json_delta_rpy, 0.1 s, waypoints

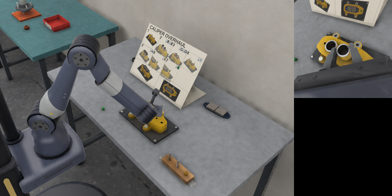R 492 -152 96, 59 55 -60, 68 -73 0, 35. Base. Camera -194 -954 1043, 49 59 -64, 77 -63 0

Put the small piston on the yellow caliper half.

{"arm": {"position": {"x": 0.0, "y": 0.0, "z": -4.9}, "grip": 0.20}, "base": {"forward": 0.5, "left": 0.5, "turn_left": 0.0}}
